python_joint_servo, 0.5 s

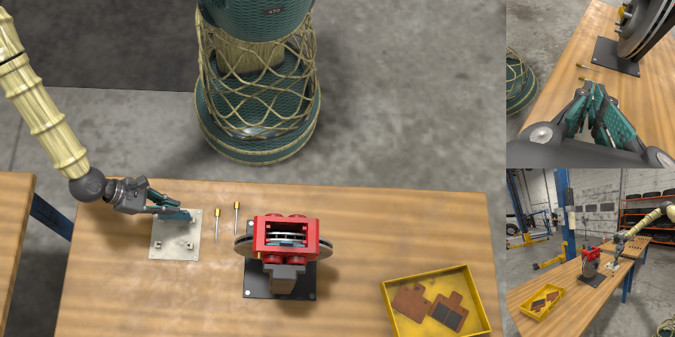R joints 147 55 -1 108 4 -39 70, 662 -395 133, 21 72 -67, 96 -28 0, 5. Torso joints 546. Base. Camera 1100 -262 1435, -35 8 -93, 23 97 -1
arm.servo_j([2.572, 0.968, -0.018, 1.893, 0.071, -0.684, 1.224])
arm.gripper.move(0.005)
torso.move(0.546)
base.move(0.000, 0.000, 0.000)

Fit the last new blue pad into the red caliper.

arm.servo_j([2.773, 0.890, -0.101, 2.021, 0.191, -0.438, 1.449])
arm.gripper.move(0.000)
